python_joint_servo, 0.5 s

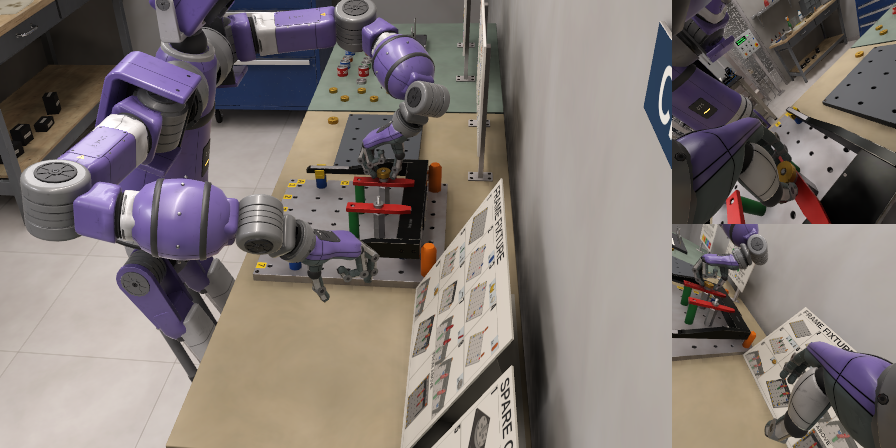R joints 83 102 -76 114 118 -38 -38, 392 -380 164, 14 10 -98, 80 57 17, 62, tips 15 8 124, 23 85 125, 6 85 126, -10 41 66. L joints 111 19 -109 80 121 -101 -139, 414 92 107, 0 0 -100, 96 -29 0, 27, tips 15 -25 124, 24 -68 125, 5 -67 125, -10 -43 56. Torso joints 495. Base. Camera 556 -1336 924, -15 82 -55, 99 14 -6
right.servo_j([1.456, 1.784, -1.329, 1.990, 2.062, -0.665, -0.669])
right.gripper.move(0.062)
right.move_thumb(0.015, 0.008, 0.124)
right.move_index(0.023, 0.085, 0.125)
right.move_middle(0.006, 0.085, 0.126)
right.move_ring(-0.010, 0.041, 0.066)
left.servo_j([1.941, 0.340, -1.900, 1.400, 2.117, -1.771, -2.419])
left.gripper.move(0.027)
left.move_thumb(0.015, -0.025, 0.124)
left.move_index(0.024, -0.068, 0.125)
left.move_middle(0.005, -0.067, 0.125)
left.move_ring(-0.010, -0.043, 0.056)
torso.move(0.495)
base.move(0.000, 0.000, 0.000)

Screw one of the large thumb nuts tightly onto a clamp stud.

right.servo_j([1.456, 1.784, -1.330, 1.990, 2.063, -0.664, -0.671])
left.servo_j([1.937, 0.580, -1.888, 1.510, 2.303, -1.388, -1.790])
left.gripper.move(0.036)
left.move_thumb(0.015, -0.022, 0.124)
left.move_index(0.023, -0.071, 0.125)
left.move_middle(0.005, -0.072, 0.125)
left.move_ring(-0.010, -0.041, 0.065)
